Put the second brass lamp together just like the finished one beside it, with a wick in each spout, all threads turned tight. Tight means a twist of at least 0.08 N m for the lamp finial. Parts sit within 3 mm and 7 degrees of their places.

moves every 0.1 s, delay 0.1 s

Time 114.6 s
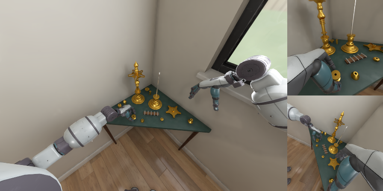C548 R585614341504597476440522577119t521486652i530630654m506630654e654598247 L477694364546588492482500402031t521478653i522407655m509446593e374632255 E506548

Lt500498500i500501500
Lt500495500i500504500
hold
Lt500496500i500504500
Lt500496500i500504500
Lt500496500i501504500
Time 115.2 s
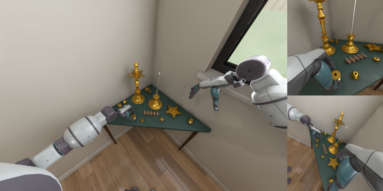C548 R585614341504597476440522577119t521486652i530630654m506630654e654598247 L477694364546588492482500402024t521473653i522411655m509446593e374632255 E506548

Lt500496500i501504500
Lt500501500i501504500
Li500501500
Lt500492499i500506499m500500499
Lt501483497i501514497m500501496
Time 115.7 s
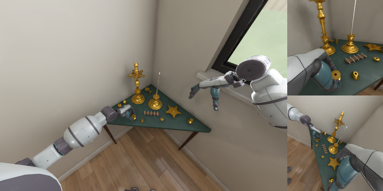C548 R585614341504597476440522577119t521486652i530630654m506630654e654598247 L477694364546588492482500402021t521472653i523415655m509446593e374632255 E506548

Lt502478494i503520494
Lm500500496
Lt501479494i503521494m500500496
Lm500500496
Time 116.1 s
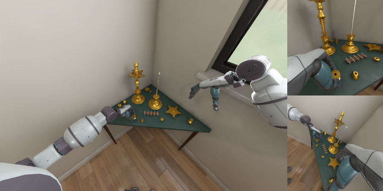C548 R585614341504597476440522577119t521486652i530630654m506630654e654598247 L477694364546588492482500402017t522468653i523417654m509446588e374632254 E506548

Lt502479495m500500496
Lm500500496
L500499500
L501494500m500500496
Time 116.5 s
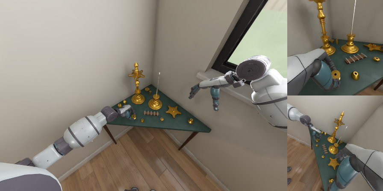C548 R585614341504597476440522577119t521486652i530630654m506630654e654598247 L477694364546588492482500402017t521469653i523417654m509446583e374632255 E506548

L502486502
L506473505
L510461508m500498498
L514454511
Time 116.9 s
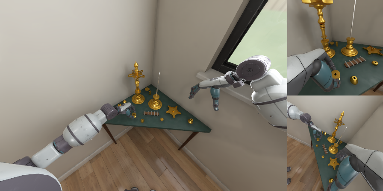C548 R585614341504597476440522577119t521486652i530630654m506630654e654598247 L479685365546588492482500402017t521469653i523417654m509446580e373631256 E506548

L517451514
L519450515499499500500
L520450515
L520451515e512495531
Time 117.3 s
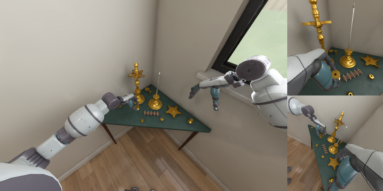C548 R585614341504597476440522577119t521486652i530630654m506630654e654598247 L486664371546588492483500401018t521469653i523417654m509444579e376630265 E506548

L520451516500499500500e514494533
L521451516
L521452516
L522452517500499500500
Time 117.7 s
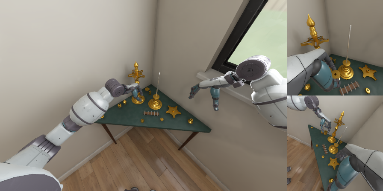C548 R585614341504597476440522577119t521486652i530630654m506630654e654598247 L495643378546588493484500401018t521468653i523417654m509444579e383628279 E506548

L522452517
L523453517500499500500
L523453518500499500500
L524454519501498500500
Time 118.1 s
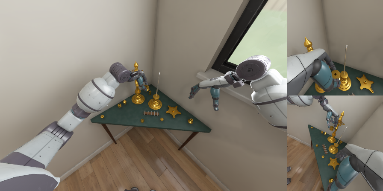C548 R585614341504597476440522577119t521486652i530630654m506630654e654598247 L503625385546588493486500401018t521468653i523417654m509444579e393624294 E506548

L525454519501498500500
L526457520500498500500e530480536
L528458521500497500500e531478535
L529465521500497500500
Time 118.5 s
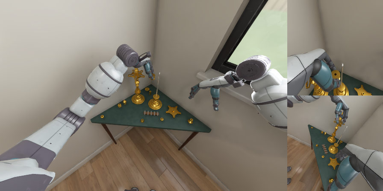C548 R585614341504597476440522577119t521486652i530630654m506630654e654598247 L515604394547588495489500401018t521468653i523417654m509444579e406617310 E506548

L528475520500497500500
L520490515501497500500
L511501509
L504504503
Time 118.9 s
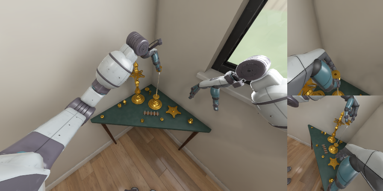C548 R584614341504597475440522577119t521486652i530630654m506630654e654598247 L525596402546589496493500400018t521468653i523417654m509444579e418610321 E506548

L500502501
hold
hold
hold
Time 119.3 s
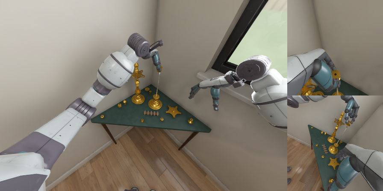C548 R585613341504597476440522577119t521486652i530630654m506630654e655598247 L526596403547588497493500400018t521468653i523417654m509444579e419611321 E506548

hold
L501501499
L503503498
L503505498
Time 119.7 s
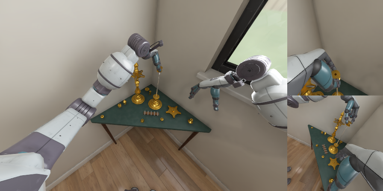C548 R585614341504597476440522577119t521486652i530630654m506630654e654598247 L527597403547588497493501400018t521468653i523417654m509444579e419611321 E506548

L501505499
L500505500
L500506500
L500506500
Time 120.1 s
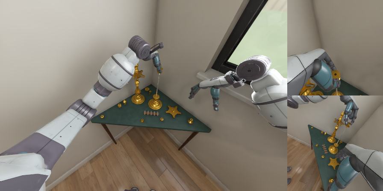C548 R585614341504597476440522577119t521486652i530630654m506630654e654598247 L527599402547588497493501400018t521468653i523417654m509444579e419612320 E506548

L500506500
L500504500
hold
L499500500
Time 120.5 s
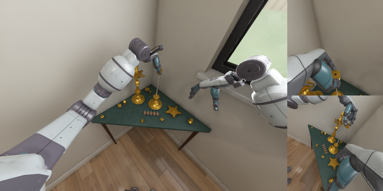C548 R585614341504597476440522577119t521486652i530630654m506630654e654598247 L527601402547588497493500400018t521468653i523417654m509444579e419613319 E506548

hold
L500500500
L500503500
L500511500
